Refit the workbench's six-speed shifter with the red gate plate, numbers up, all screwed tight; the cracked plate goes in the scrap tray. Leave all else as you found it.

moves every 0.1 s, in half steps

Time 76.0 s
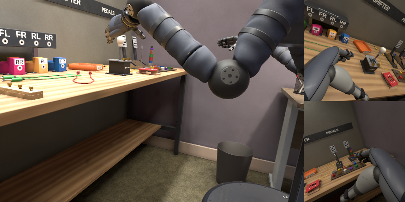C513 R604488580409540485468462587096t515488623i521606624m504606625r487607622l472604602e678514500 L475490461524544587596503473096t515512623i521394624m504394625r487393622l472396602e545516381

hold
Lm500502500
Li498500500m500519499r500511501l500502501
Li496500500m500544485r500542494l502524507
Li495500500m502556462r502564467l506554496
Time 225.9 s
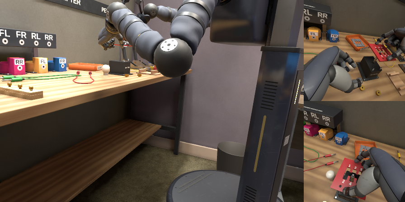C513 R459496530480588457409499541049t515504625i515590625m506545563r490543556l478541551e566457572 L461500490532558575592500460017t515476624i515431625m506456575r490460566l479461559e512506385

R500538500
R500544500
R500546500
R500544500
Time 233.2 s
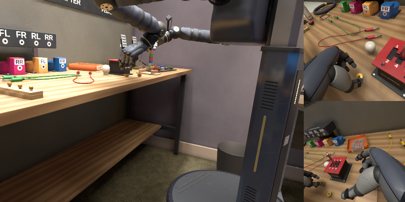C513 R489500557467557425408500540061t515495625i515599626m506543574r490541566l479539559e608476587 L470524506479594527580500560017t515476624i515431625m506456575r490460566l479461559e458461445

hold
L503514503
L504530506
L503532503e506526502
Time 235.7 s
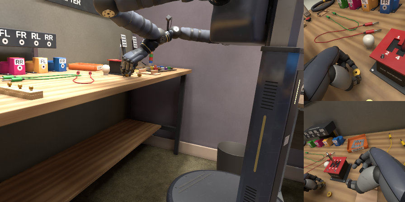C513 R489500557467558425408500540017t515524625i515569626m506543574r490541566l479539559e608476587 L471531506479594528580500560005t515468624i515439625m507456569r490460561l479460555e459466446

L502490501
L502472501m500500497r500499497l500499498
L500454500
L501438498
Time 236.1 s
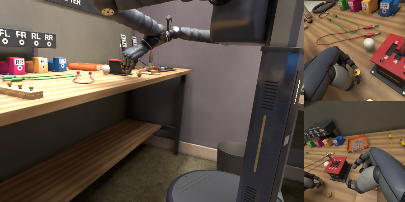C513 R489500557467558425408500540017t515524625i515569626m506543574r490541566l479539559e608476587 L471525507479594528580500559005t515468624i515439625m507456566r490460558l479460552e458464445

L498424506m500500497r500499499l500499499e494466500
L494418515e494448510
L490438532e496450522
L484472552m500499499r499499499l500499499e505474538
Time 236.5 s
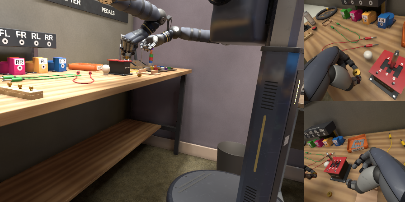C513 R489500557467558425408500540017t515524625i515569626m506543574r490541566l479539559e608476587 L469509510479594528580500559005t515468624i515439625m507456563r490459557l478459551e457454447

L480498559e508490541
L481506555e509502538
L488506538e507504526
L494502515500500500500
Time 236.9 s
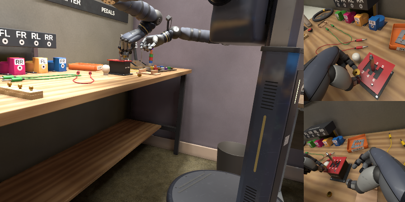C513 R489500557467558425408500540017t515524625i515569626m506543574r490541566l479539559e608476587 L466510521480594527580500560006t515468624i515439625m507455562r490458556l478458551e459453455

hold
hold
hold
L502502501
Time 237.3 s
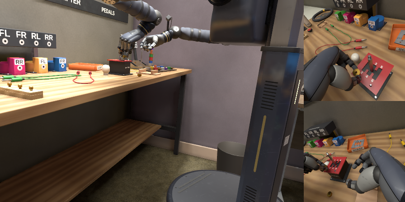C513 R489500557467558425408500540017t515524625i515569626m506543574r490541566l479539559e608476587 L465510522479594527580500560006t515468624i515439625m507455562r490458556l478458551e459453455

hold
L502504501
L500506500
L500508500
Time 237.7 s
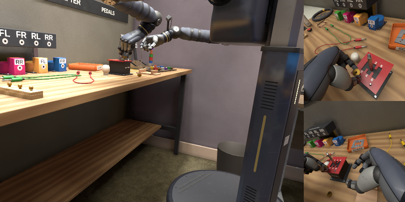C513 R489500557467558425408500540017t515524625i515569626m506543574r490541566l479539559e608476587 L465511522479594527580500560006t515468624i515439625m507455562r490458556l478458551e459454456

L501508498
L501508498
L500506500
L500504500
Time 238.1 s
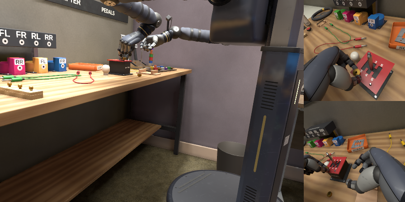C513 R489500557467558425408500540017t515524625i515569626m506543574r490541566l479539559e608476587 L465513522479594527580500560006t515468624i515439625m507455562r490458556l478458551e459455456

hold
hold
L502500501
L502500501500502500500
L500500500500516500500
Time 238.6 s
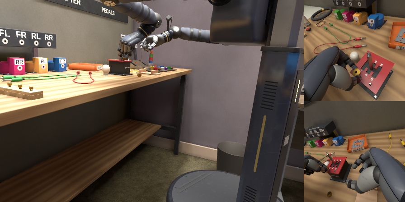C513 R489500557467558425408500540017t515524625i515569626m506543574r490541566l479539559e608476587 L465513522480594528582500558006t515468624i515439625m507455562r490458556l478458551e459455456

L499500497501532498500
L499500497501538498500
L498500499500538500500e493486463
L498500499500538500500
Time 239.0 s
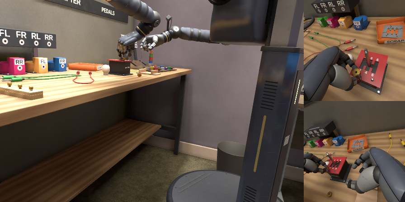C513 R489500557467558425408500540017t515524625i515569626m506543574r490541566l479539559e608476587 L465513522489594532595500533006t516468624i515439625m507455562r490458556l478458551e457452447

L498500499500538500500
L498500499500538500500
L498500499500536500500
L500500500500522500500
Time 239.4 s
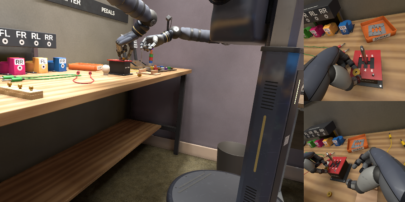C513 R489500557467558425408500540017t515524625i515569626m506543574r490541566l479539559e608476587 L465513522497594534600500508006t516468624i515439625m507455562r490458556l478458551e456451438

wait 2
Lt501490497i502511496r500499500
Lt500497499i500504499
L500500500t500501500i500499500r500501500
Lt500502500i500498500r500501500
Lt500502500
hold
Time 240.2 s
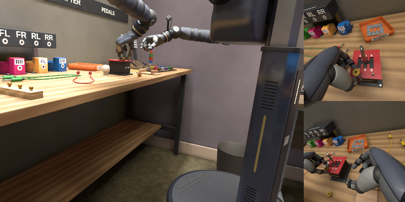C513 R489500557467558425408500540017t515524625i515569626m506543574r490541566l479539559e608476587 L465513522498594534600500505009t515470624i515436625m507455562r490458556l478458551e456451437

L499500497e499494497
L499500485e499492487
L504500474m500500501l500500501
R498498499 L517500479i500499500r500500501
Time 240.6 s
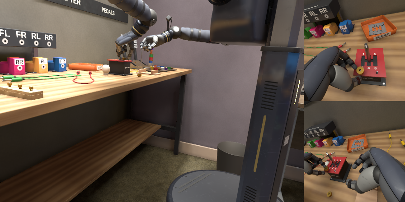C513 R489500557467558425408500540017t515524625i515569626m506543574r490541566l479539559e608476587 L466513518498594534600500505010t515471624i515436625m507455563r490458556l478458551e456450434

R500498500 L528500494t500501500m500500502r500501502l501502504
L513500516i500499500m500501507r500501506l501503504
L492500531t500502501m500501505r500501505l501502505
L499500540
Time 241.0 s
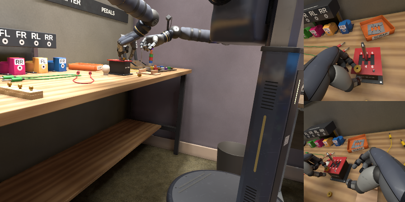C513 R489500557467558425408500540017t515524625i515569626m506543574r490541566l479539559e607476587 L467513521498594534600500506013t515472624i514430626m507456568r490460561l478461556e456450437

L508500540i501504500m500500502r500500502
L482500525i501506500r500500502l500500502e499492508
L451500505i500506500m500500502r500500502
L466498483i500501500m499501503r500500502
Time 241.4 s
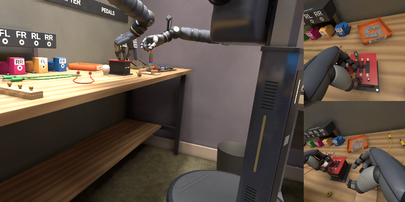C513 R489500557467557425408500540017t515524625i515569626m506543574r490541566l479539559e608476587 L462513525498594534600500505012t516473625i515435626m507456570r490460564l478461558e456450439

L500498468m499501503r500500502l501500501
R499500497 L500500461m500500502
L494500461t495497499m500499502
L519500473t495493498
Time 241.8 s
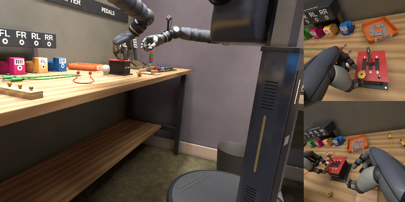C513 R489500557467557425408500540017t515524625i515569626m506543574r490541566l479539559e607476587 L463512518498594534600500505015t515476625i515434626m506457573r490460565l479461559e456450432

L548502493t497492498e498500521
L534502517t500498500
L502498533l500500501
R501500503 L499498540
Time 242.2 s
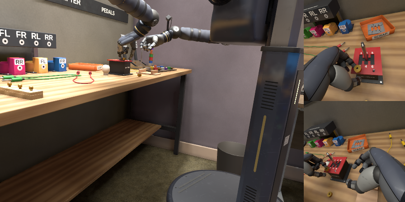C513 R489500557467558425408500540017t515524625i515569626m506543574r490541566l479539559e607476587 L467513521498594534600500506013t514472624i514430626m506456574r490460565l479461559e456450437

L508500540t501501500i501504499
L482500525i501506499
L451500505i500505499
L467498481i500501500
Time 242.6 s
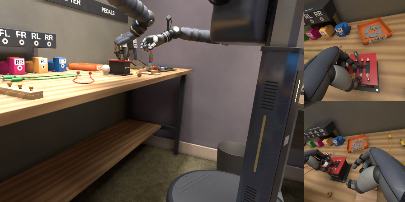C513 R489500557467557425408500540017t515524625i515569626m506543574r490541566l479539559e607476587 L462513525498594533600500505012t515473624i515435625m506456574r490460566l479461560e456450439

L500500468e497494469
L502500462i500499500e497492463
L494498461t495497499e499492459
R499500497 L519500473t495493499
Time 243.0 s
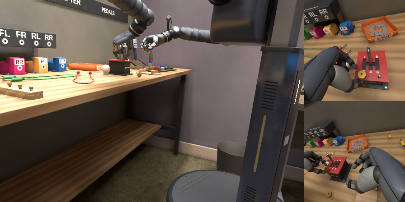C513 R489500557467557425408500540017t515524625i515569626m506543574r490541566l479539559e607476587 L463512518498594534600500505015t515475625i515434625m506456574r490460566l479461560e456449432

L548500493t497493499
L532500517t500498500
L502500535
R502498501 L499500540t502502500
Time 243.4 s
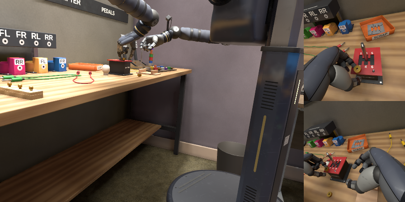C513 R489500557467558425408500540017t515524625i515569626m506543574r490541566l479539559e607476587 L467513520498594534600501506013t514471624i514430626m506456574r490460566l479461560e456450437

L508500540t501501500
R501500503 L482500523i500506499
L452500503i500505499e497488475
L467500481i500501500e497488469
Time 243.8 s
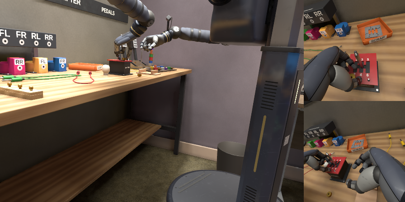C513 R489500557467557425408500540017t515524625i515569626m506543574r490541566l479539559e607476587 L462513525498594534600500505012t515473624i515435625m506456574r490460566l479461560e456450439

L500500468e498496471
L502500462500500500500e499500463
R501498498 L494498461t495497499
L519500473t495494499
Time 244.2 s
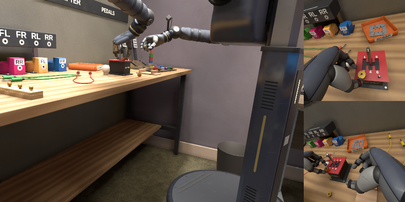C513 R489500557467557425408500540017t515524625i515569626m506543574r490541566l479539559e607476587 L463512518498594534600500505015t515475625i515434625m506456574r490460566l479461560e456449432

L548502493t497493499
L532500517t500498500
L502498533t501500500
R501500503 L499500540
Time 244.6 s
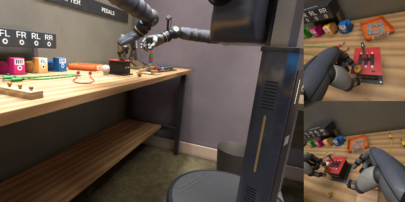C513 R489500557467558425408500540017t515524625i515569626m506543574r490541566l479539559e607476587 L467513521498594534600500506013t514472624i514430626m506456574r490460566l479461560e456450437

L508500540t501501500
L482500523i501506499
L451500505i500505499e498490478
L466500483i500501499
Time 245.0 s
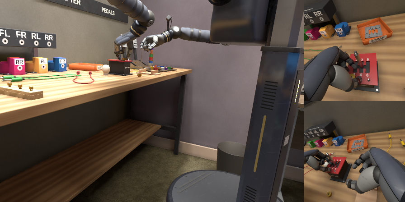C513 R489500557467557425408500540017t515524625i515569626m506543574r490541566l479539559e607476587 L463513526498594533600500505011t515472624i515435625m506456574r490460566l479461560e456450439

L500500468i500499500
L502500460
L494500459t495497500
L519500473t495494499
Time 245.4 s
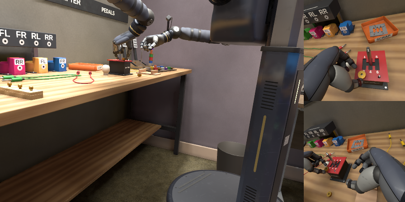C513 R489500557467557425408500540017t515524625i515569626m506543574r490541566l479539559e607476587 L463513518498594534600500505015t515475625i516434625m506456574r490460566l479461560e456450432

R497500497 L548500493t497493499
L532500517t499498499
L502500533t501500500e500496532
R502500501 L499500540e502496539
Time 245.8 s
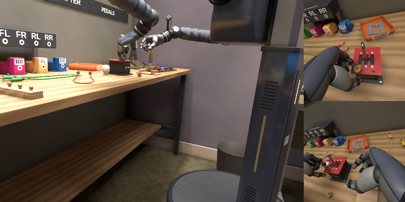C513 R489500557467558425408500540017t515524625i515569626m506543574r490541566l479539559e607476587 L467513521498594534600500506013t514471624i515430626m506456574r490460566l479461560e456450437

L508500540i500504499e502500539
R501500503 L482500525i500506499e500496511
L451498505i500506499
L467498481i500502500
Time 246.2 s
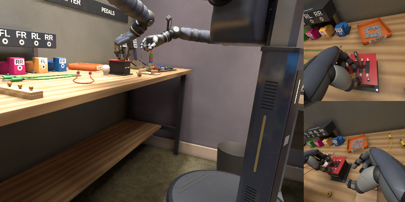C513 R489500557467557425408500540017t515524625i515569626m506543574r490541566l479539559e607476587 L462513525498594534600500505012t515472624i515435625m506456574r490460566l479461560e456450439

L498500467i500500501
L502500462
L492500460t495497499i500499500
R499500497 L501500475t494494499
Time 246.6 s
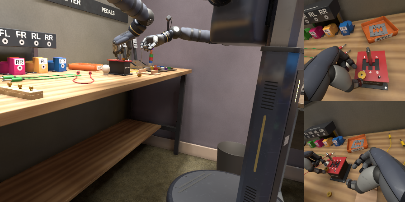C513 R489500557467557425408500540017t515524625i515569626m506543574r490541566l479539559e607476587 L462513518498594534600500505015t515476625i515434626m506456574r490460566l479461560e456450432

R497500497 L519500495t497493498
L522500504t499497500
Lt501500500
R504500501 L503500503
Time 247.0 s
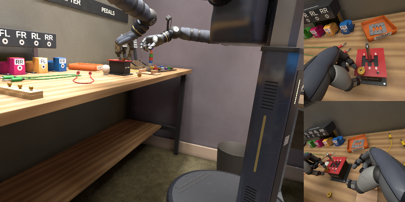C513 R489500557467557425408500540017t515524625i515569626m506543574r490541566l479539559e607476587 L465513518498594534600500505011t514472624i515434625m506456574r490460566l479461560e456450433

hold
L503502499
L516502498
L529500498e499500513
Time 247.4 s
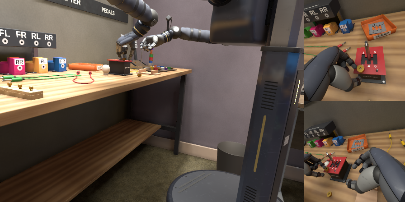C513 R489500557467558425408500540017t515524625i515569626m506543574r490541566l479539559e608476587 L468513518498594534600500505012t514472624i515434625m506456574r490460566l479461560e456451434

L513500511e499492519
L492500527e501498524
L498500540i500502500e502500535
R499500502 L508500541
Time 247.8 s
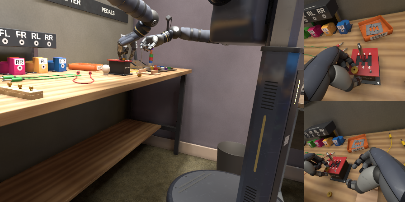C513 R489500557467558425408500540017t515524625i515569626m506543574r490541566l479539559e607476587 L467513522498594534600500506014t514472624i514429626m506456574r490460566l479461560e456450439

L482500525i501506499
L452498503i501506499
L467498481i500501500
R497500497 L498500467
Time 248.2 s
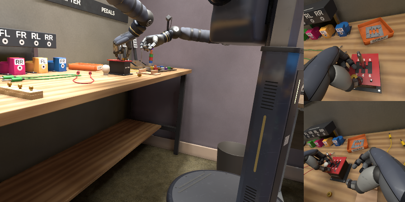C513 R489500557467558425408500540017t515524625i515569626m506543574r490541566l479539559e608476587 L462513524499594534600500505012t517474625i515435625m506456574r490460566l479461560e456450438

L500500461
L494500459i500499500
R499498497 L519500473t495493499
L548500493t498493499e500500523
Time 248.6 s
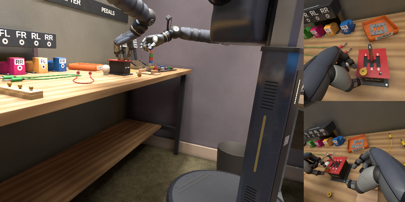C513 R489500557467558425408500540017t515524625i515569626m506543574r490541566l479539559e607476587 L464513517498594534600500505013t515474625i515434626m506456574r490460566l479461560e456450432

L533500519t500498500
L502500535t501500500
R501500503 L500500539t501501500
R500500500 L509500538t501501500i501504499
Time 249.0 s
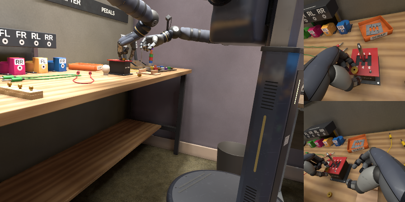C513 R489500557467558425408500540017t515524625i515569626m506543574r490541566l479539559e607476587 L467513522498594534600500506014t514472624i514429626m506456574r490460566l479461560e456451439

L482500525i501506499
L451500505i500506499
L467498481i500502500e498492467
L498498467i499500500e498490471
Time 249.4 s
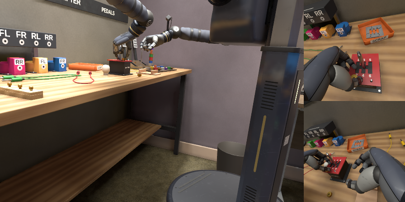C513 R489500557467558425408500540017t515524625i515569626m506543574r490541566l479539559e607476587 L462513524499594534600500505012t517473625i515435625m506456574r490460566l479461560e456450437

L502500462t498500500i500499500
L496500460t493500500
L521500467
R498498495 L548504482t488495499
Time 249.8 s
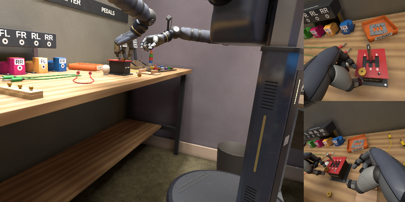C513 R489500557467558425408500540017t515524625i515569626m506543574r490541566l479539559e608476587 L466513517498594534600500505014t516474625i515434625m506456574r490460566l479461560e456450432

R497500497 L532502512t494496499
L502500535t499499499
R502500505 L501500543t501500500
R501500503 L508498541
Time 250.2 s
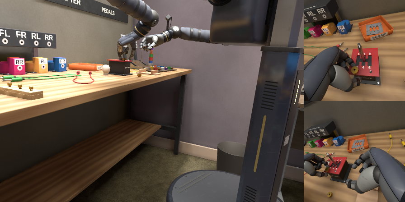C513 R489500557467558425408500540017t515524625i515569626m506543574r490541566l479539559e607476587 L467513523498594534600500506015t514472624i514428626m506456574r490460566l479461560e456451439

L482500525i501506499e500492511
L451500505i501506499
L467498481i500501500
L500500468
